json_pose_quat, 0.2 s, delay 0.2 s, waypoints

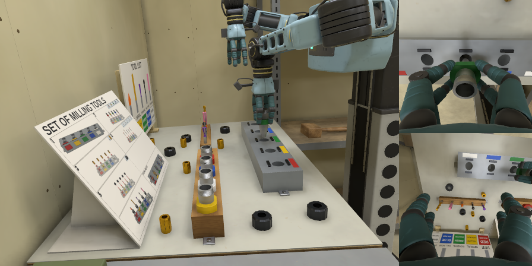R 405 -73 304, 0 0 -100, 0 100 0, 112, tips 19 -66 131, 19 66 131, -19 66 131, -19 -66 131. L 366 142 131, 1 0 -100, -8 -100 0, 30, tips 20 22 130, 19 -24 131, -19 -25 131, -19 24 131. Base. Camera 601 1036 376, -2 -96 -29, -99 5 -9
{"right": {"position": [0.405, -0.073, 0.304], "rotation": [0.001, 0.000, -1.000, 0.000], "gripper": 0.112, "thumb": [0.019, -0.066, 0.131], "index": [0.019, 0.066, 0.131], "middle": [-0.019, 0.066, 0.131], "ring": [-0.019, -0.066, 0.131]}, "left": {"position": [0.366, 0.142, 0.131], "rotation": [0.000, 0.999, -0.042, 0.003], "gripper": 0.030, "thumb": [0.020, 0.022, 0.130], "index": [0.019, -0.024, 0.131], "middle": [-0.019, -0.025, 0.131], "ring": [-0.019, 0.024, 0.131]}, "base": [0.000, 0.000, 0.000]}

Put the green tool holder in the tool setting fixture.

{"right": {"position": [0.406, -0.073, 0.304]}, "left": {"position": [0.364, 0.142, 0.127], "rotation": [-0.002, 0.999, -0.043, 0.001], "gripper": 0.016, "thumb": [0.019, -0.005, 0.117], "index": [0.019, 0.020, 0.104], "middle": [-0.019, 0.019, 0.105], "ring": [-0.019, -0.019, 0.105]}}
